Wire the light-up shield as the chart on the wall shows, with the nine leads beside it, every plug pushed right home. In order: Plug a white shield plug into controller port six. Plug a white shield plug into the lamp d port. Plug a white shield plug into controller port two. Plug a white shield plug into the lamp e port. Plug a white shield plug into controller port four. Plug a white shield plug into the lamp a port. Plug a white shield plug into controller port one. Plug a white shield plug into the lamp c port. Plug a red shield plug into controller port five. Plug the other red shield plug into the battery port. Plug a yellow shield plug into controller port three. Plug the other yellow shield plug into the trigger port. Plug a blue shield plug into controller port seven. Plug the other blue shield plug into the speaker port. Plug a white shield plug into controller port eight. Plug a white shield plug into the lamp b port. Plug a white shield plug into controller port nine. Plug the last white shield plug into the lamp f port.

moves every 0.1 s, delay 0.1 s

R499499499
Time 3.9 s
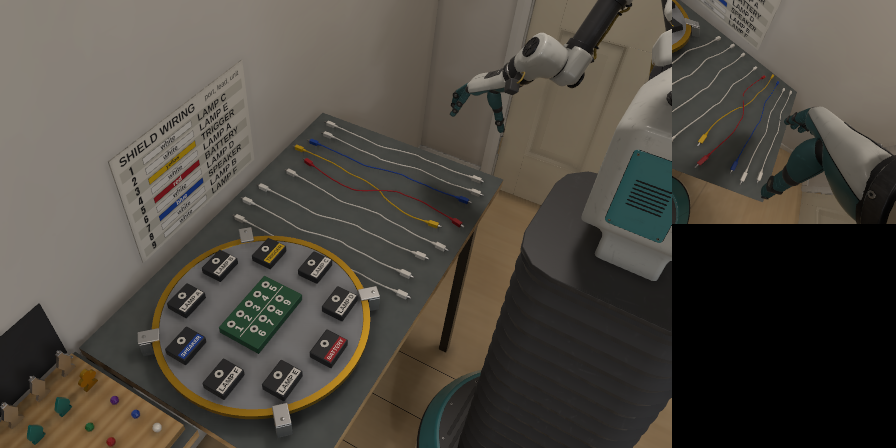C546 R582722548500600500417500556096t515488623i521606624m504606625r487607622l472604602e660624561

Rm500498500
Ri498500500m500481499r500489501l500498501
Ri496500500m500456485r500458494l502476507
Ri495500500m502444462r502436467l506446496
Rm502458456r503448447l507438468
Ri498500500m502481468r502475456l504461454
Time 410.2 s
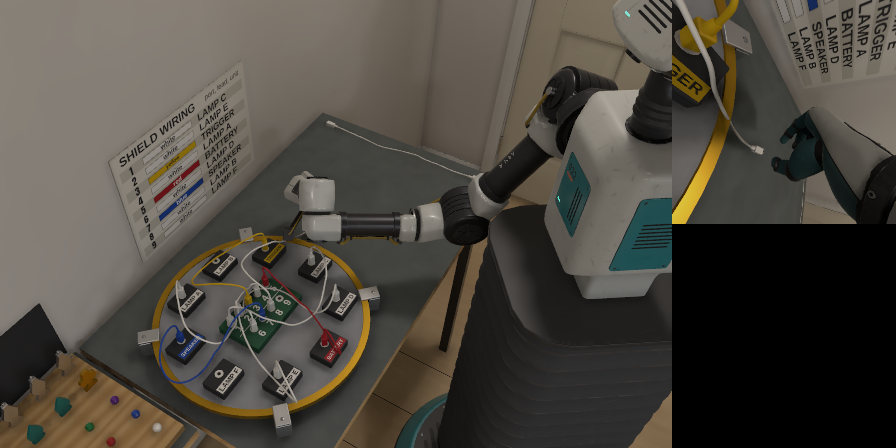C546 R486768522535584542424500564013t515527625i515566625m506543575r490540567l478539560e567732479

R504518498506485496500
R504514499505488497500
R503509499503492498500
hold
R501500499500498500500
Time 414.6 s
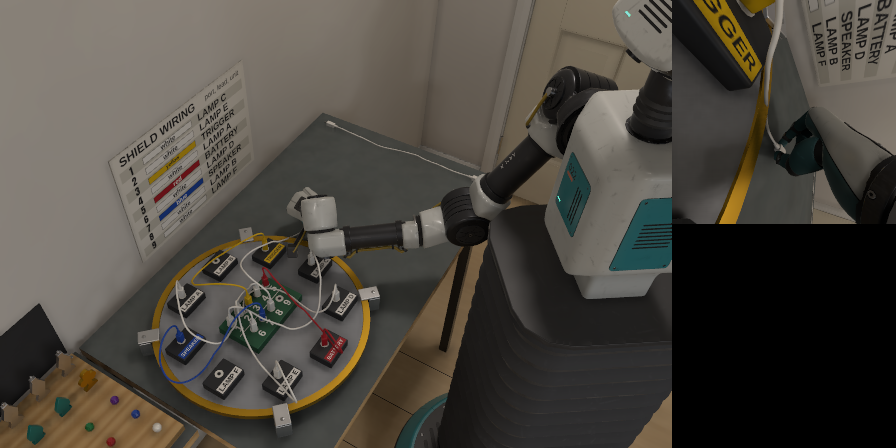C546 R487779523536583543423500564000t515537624i516559625m506544565r490541557l478541552e567732478

R498463493
R498455494r500501499
R498450496
R499447497
R499448497498500501500t501513495i502486495r500501499
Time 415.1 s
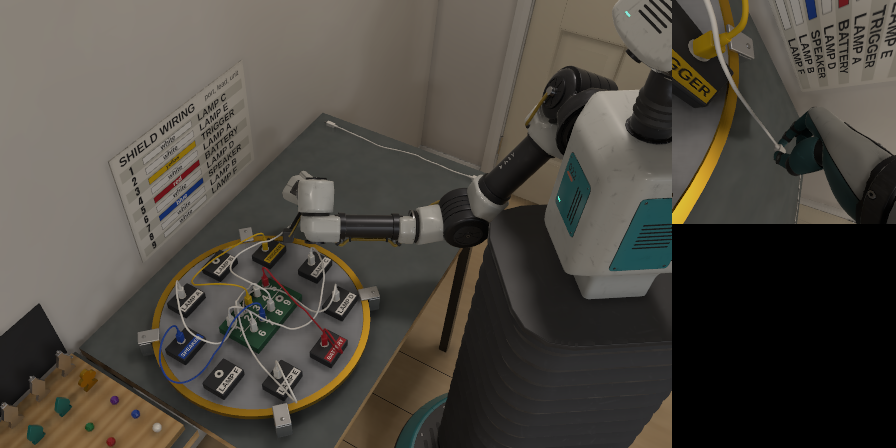C546 R485763520536583543423500564000t515537624i516559625m506545563r490542556l478542551e565731477

R496452496495500503500t501512496i502487496
R492458495492499505500t501510496i502489496
R487465492489498507500t501510497
R484470490486497509500
R482472489483497511500
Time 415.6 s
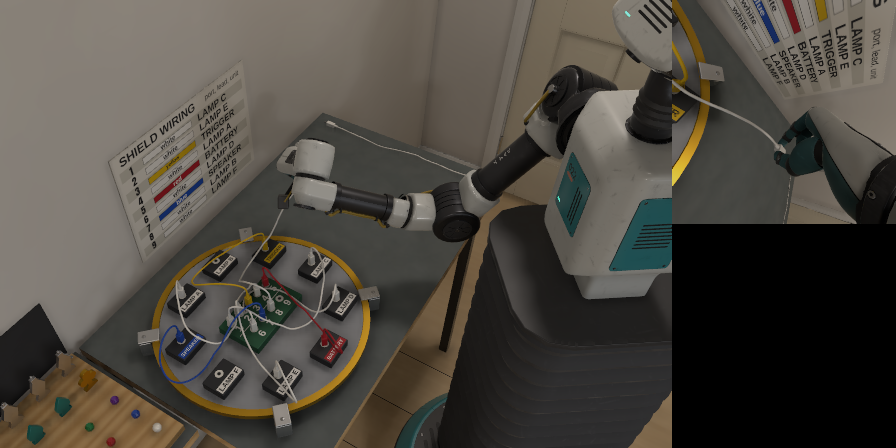C546 R482743518530588535422501563000t515536624i516558625m506545563r490543556l478542551e560728478

R482474488482497511500
R482474488482496511500
R482474487482496511500
R481474487482496511500
R481475486482496511500
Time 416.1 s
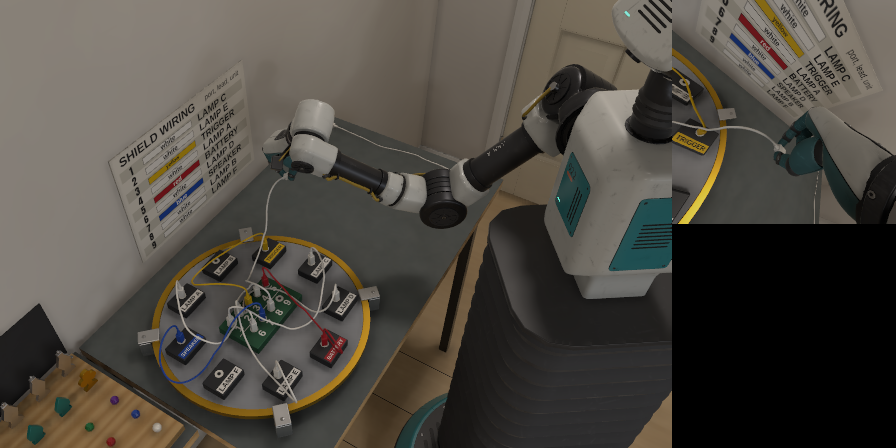C546 R472732512513599511419504558000t515536624i516558625m506545563r490543556l478542551e554723484

R480477485482495511500t502514495i502487495
R478479483482495512500t501511496i501489496
R476482482481496511500t501512496i501488496
R475486481481496511500t501514495i502485495
R474490480481496511500t502517494i503483493
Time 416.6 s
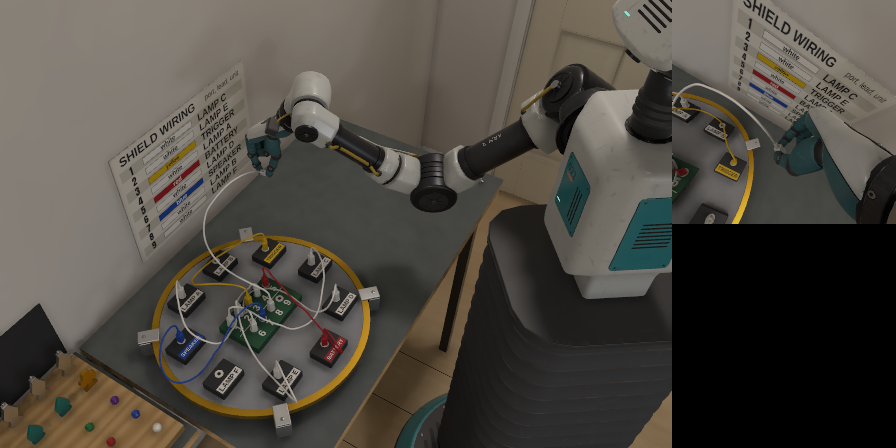C546 R461722504495598482414505550000t515537624i516559625m506545563r490543556l478542551e550719491

R473494478482496511500t502519493i504480492
R472499477481495510500t502522491i504478490
R472503477481495510500t503524490i504476489
R472509477481495510500
R474514478481496510500
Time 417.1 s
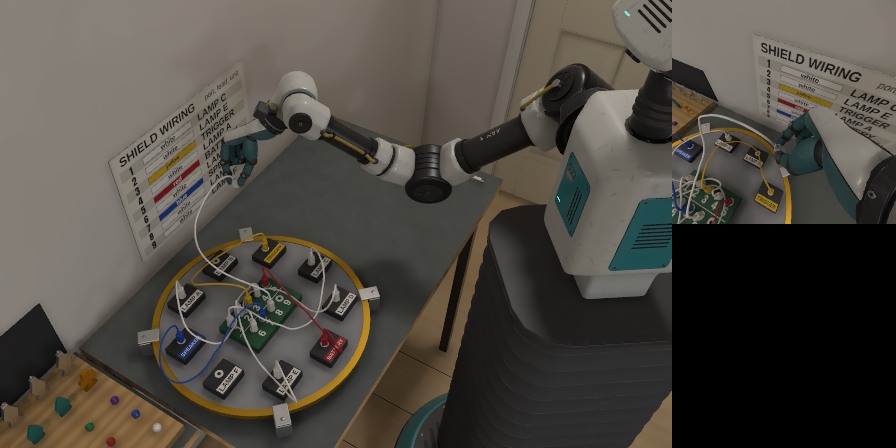C546 R447720493483586453409505542000t514538624i519558625m506545563r490543556l478542551e548716494

R476520479481497510500t505523490
R479524482482498509500
R484531486485499507500
R488537490488500506500
R493545494492501504500
